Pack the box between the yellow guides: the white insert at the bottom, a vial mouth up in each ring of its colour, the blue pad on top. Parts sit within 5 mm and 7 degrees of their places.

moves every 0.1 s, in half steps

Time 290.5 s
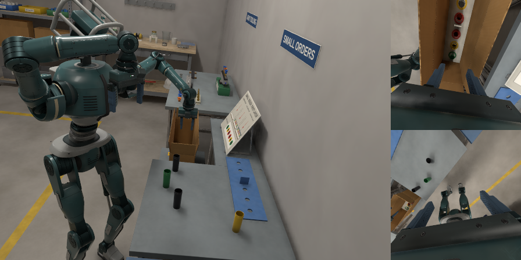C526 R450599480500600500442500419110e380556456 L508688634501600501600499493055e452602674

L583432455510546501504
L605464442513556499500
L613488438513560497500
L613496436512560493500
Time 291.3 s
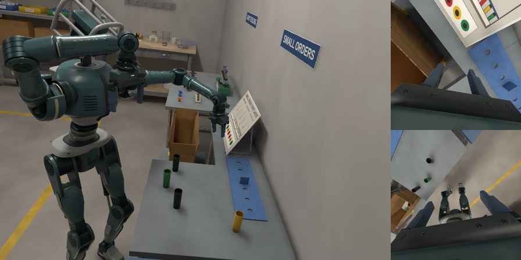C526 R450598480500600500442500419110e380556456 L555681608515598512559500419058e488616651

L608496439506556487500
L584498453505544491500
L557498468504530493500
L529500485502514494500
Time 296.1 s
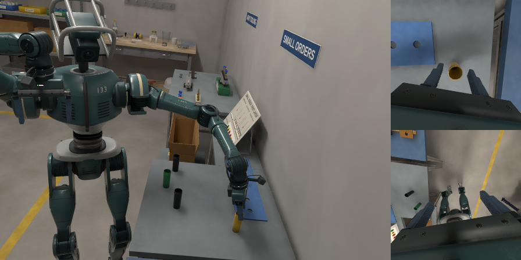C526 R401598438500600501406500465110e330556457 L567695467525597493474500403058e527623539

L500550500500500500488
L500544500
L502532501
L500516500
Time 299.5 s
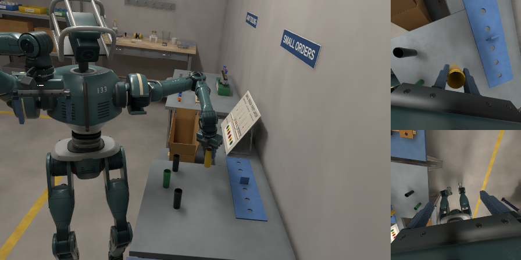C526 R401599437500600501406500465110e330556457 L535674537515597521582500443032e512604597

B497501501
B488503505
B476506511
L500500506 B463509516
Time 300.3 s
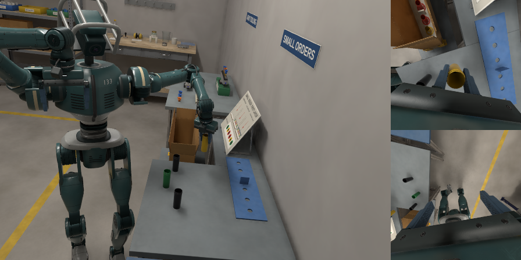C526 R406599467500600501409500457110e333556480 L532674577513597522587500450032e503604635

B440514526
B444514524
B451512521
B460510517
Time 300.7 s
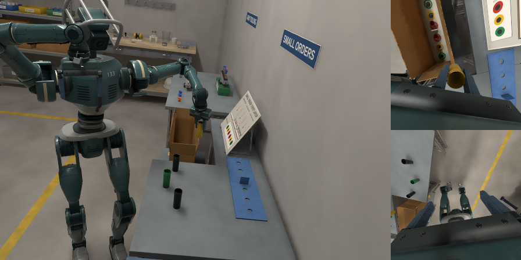C526 R408598494500600500413500451110e335556501 L525674613512597523590500456032e493604668

B471507513
B483505508
B494502505
B498503512
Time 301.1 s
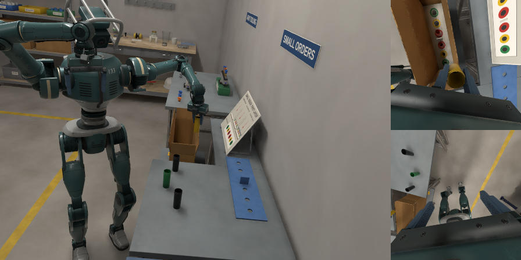C526 R409598503500600500414500449110e335556508 L522674626511597523591499459032e488604680

B496507527
B491511543
B487514555
B484517564
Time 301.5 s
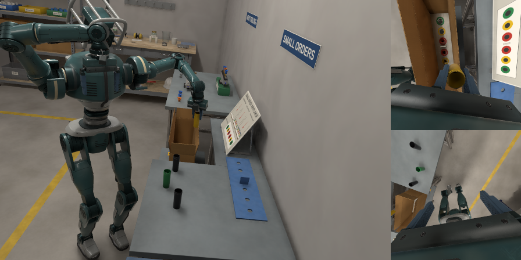C526 R422599511500600501421500439110e348556508 L521674646508597525595500470032e480604697

B484518569
B484518569
B485516565
B487514557
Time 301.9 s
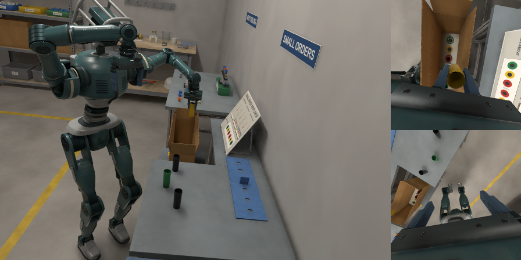C526 R443598531499600500435500424110e371556513 L511674684503597526599500490032e462604725

B490511546
B494508532
B497504515
hold
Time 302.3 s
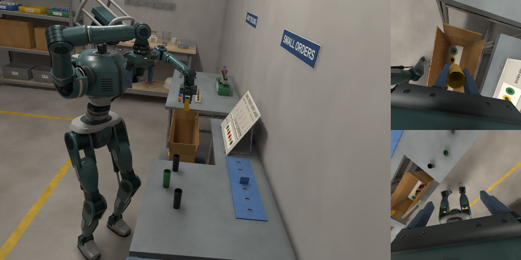C526 R451598543500600500443500418110e382556517 L504674701500597526600500500032e450604737

hold
hold
hold
L504524495
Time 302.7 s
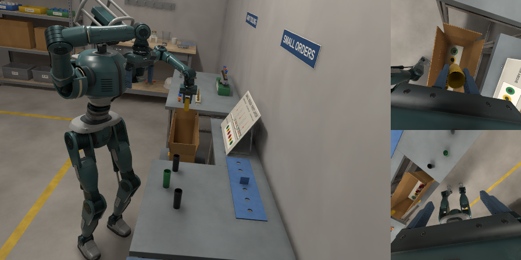C526 R451599542500600500443500418110e381556517 L504674701500597526600500500032e451604737

L508554488
L507586490
L506608493
L503620497
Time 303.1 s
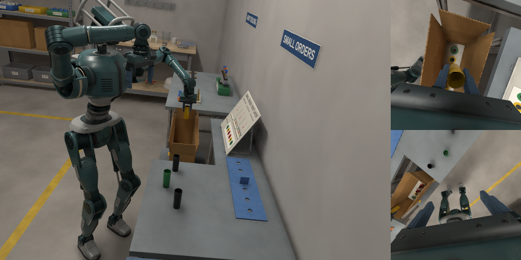C526 R451599542500600500443500418110e381556517 L505691699500596526600500500032e459605734

L502622499
L500622500
L501622498
L501622498
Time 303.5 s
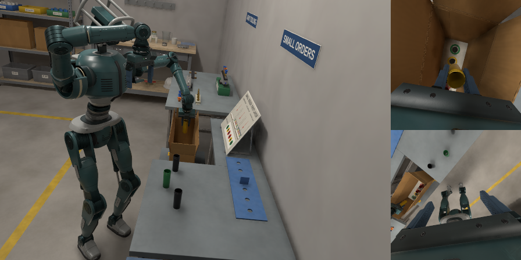C526 R451598542500600500443500418110e381556517 L505718699500596526600500500032e472613727

L502620499
L502620501e552560446
L501620498
L503610497
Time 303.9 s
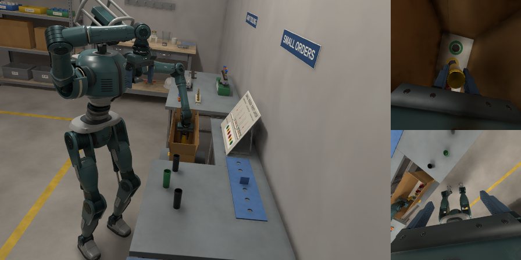C526 R451598542500600500443500418110e381556517 L505745699500597526600500500032e483626715

L498600499
L500576500
L500554500
L500528500
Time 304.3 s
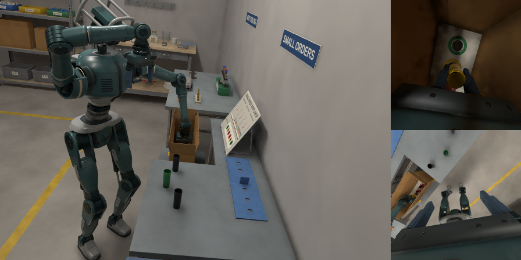C526 R451598542500600500443500418110e381556517 L505762699500597526600500499032e487639705

L500508500
hold
hold
hold
L495508496
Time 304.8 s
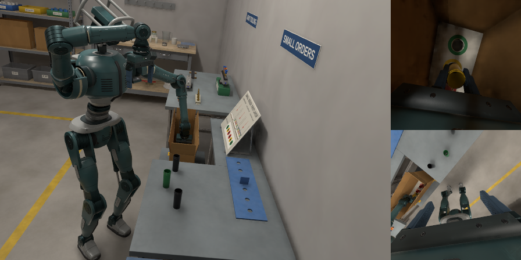C526 R451598542500600500443500418110e381556517 L505763699500597526600500499032e487640705

L491516495
L493520496
L499520498
L501522498
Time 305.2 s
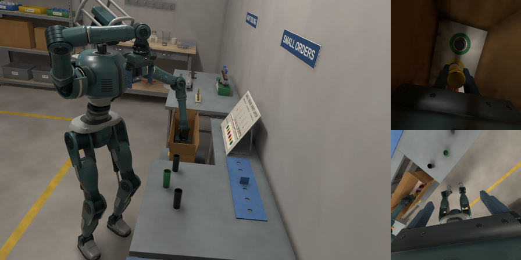C526 R451598542500600500443500418110e381556517 L504767698500597526600500499032e486643702

L500526500
L500532500
L500532500
L500526500
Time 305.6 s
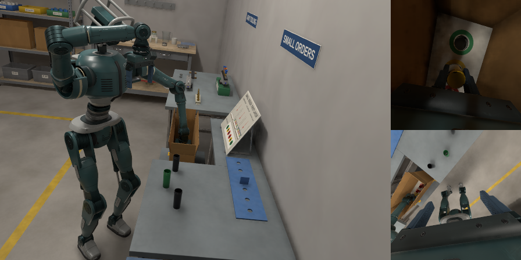C526 R451598542500600500443500418110e381556517 L504773698500597526600500499032e486649698

L500518500
L500510500
hold
hold
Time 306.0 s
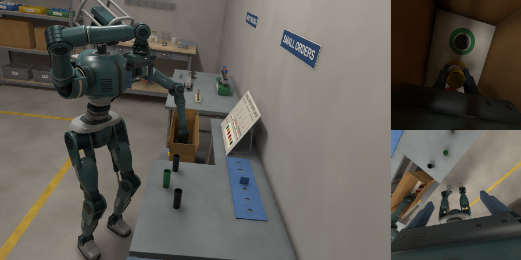C526 R451598542500600500443500418110e381556517 L504775698500597526600500499032e485651697

L500504500500500500514
hold
hold
L500498500
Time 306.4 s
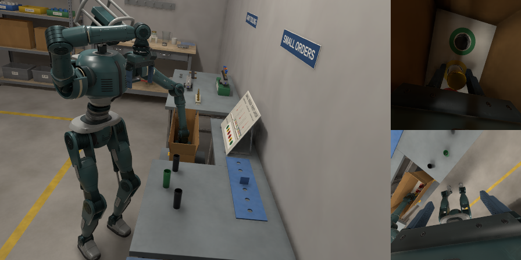C526 R451599542500600500443500418110e381556517 L504776698500597526600500499046e485651697

hold
hold
hold
L500476500
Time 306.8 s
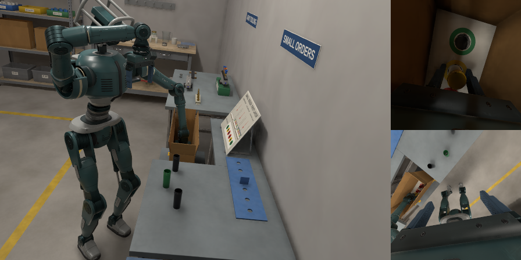C526 R451599542500600500443500418110e381556517 L504775698500597526600500499046e485651697

L500446500e512448530
L501412502e511422551
L499388502500500500503e498408566
L498376501
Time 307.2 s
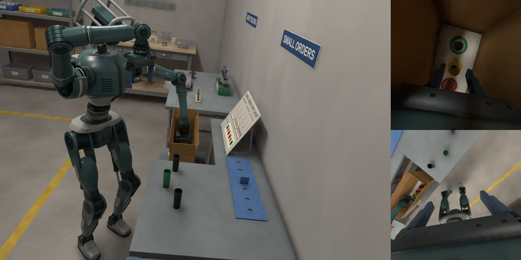C526 R451598542500600500443500418110e381556517 L504755698501597526600499499049e486636707

L498372501
L499372502
L499372502
L498372501
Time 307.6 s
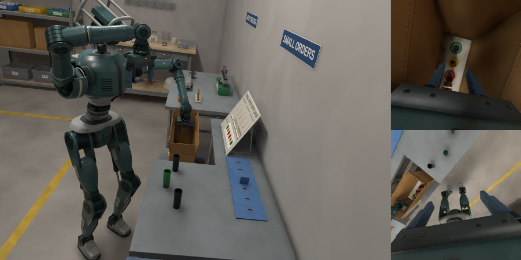C526 R451599542500600500443500418110e381556517 L504727698501597526600499500049e478618722

L498372501499500502503
L498372501
L499374498502502501500e435468538
L498376483502510501500e447482527
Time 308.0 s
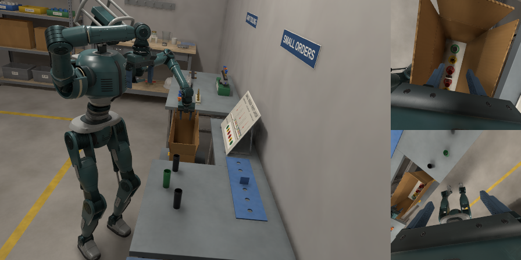C526 R451599542500600500443500418110e381556517 L504700697502597526600499498052e463608732

L496384463501520502500e467492516
L493414429504536501500
L493448396506550500500
L494476378506560500503
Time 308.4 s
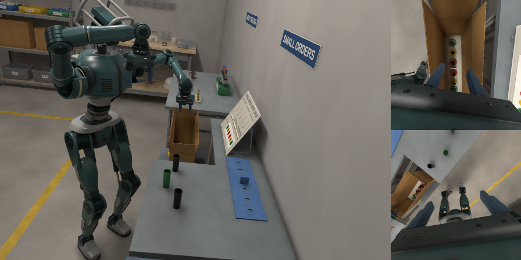C526 R451598542500600500443500418110e381556517 L503683680510596527595499469052e464608731

L494494372506562500500
L492500371504562499500
L491500369505564497500
L491500369503562497500e584534405
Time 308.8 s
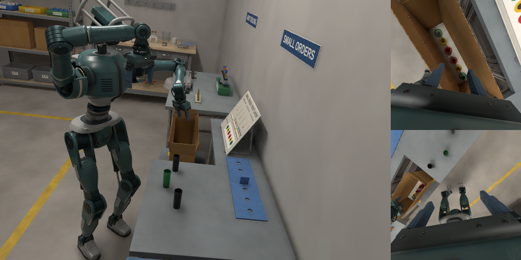C526 R451598542500600500443500418110e381556517 L501683652523595522570500429055e484617716

L493500369503562497500
L495498370504562495500
L491500369501562496500
L489498368501562496500
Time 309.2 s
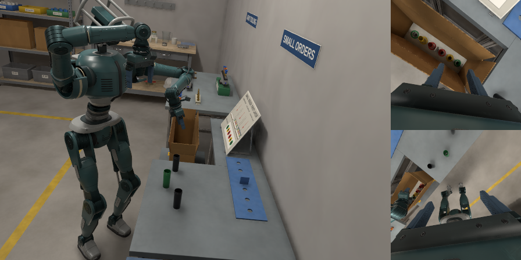C526 R451598542500600500443500418110e381556517 L499683623533594511530500405055e498623693

L489498366501564496503
L489500366499564496500
L489500368500562494500e515500400
L487498368500562494500e510494405
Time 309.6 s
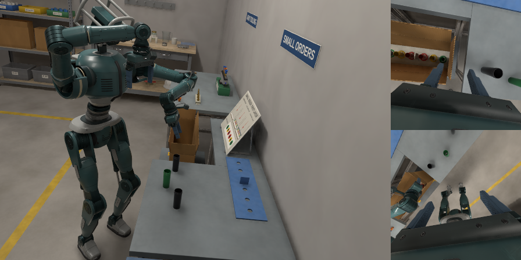C526 R451598542500600500443500418110e381556517 L497683594538592494483501401058e504625669

L487498366497562495500e502496411
L487500366497562497500e496494416
L487498368497564497500e492496423
L485498367497564497500e488494424
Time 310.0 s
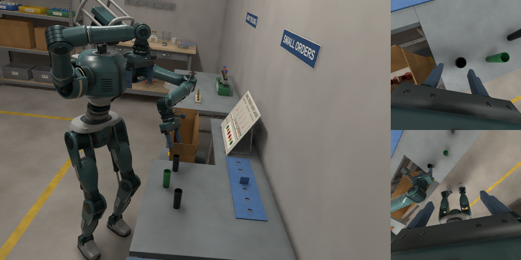C526 R451599542500600500443500418110e381556517 L494683565533591476440501420058e503624650

L483498367497564497500e482496422
L485498367495562496500
L484500369494562498500
L484508377494560498500
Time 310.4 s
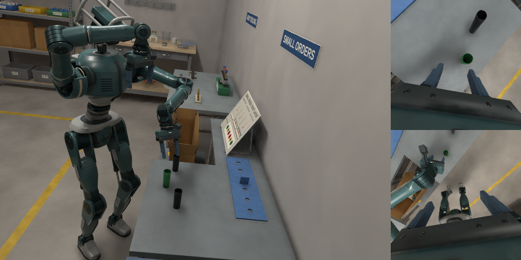C526 R451599542500600500443500418110e381556517 L490683537520590461410501456058e498623633

L487518390494552498500
L493534434496532501500
L501542475
L502530499
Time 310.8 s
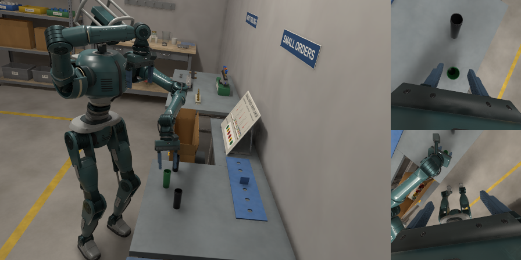C526 R451599542500600500443500418110e381556517 L488690525512589456403500475058e492627622

hold
L502502501
L502502501
hold
hold
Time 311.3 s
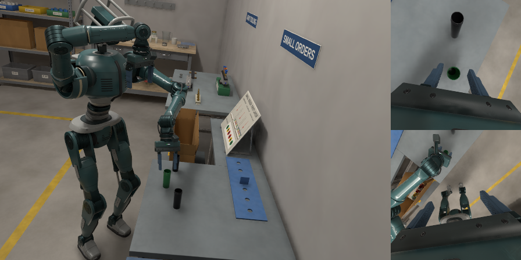C526 R451599542500600500443500418110e381556517 L488691525512589456403500474058e492628622

L502514499
L503532497
L503546497
L503550497500500500488
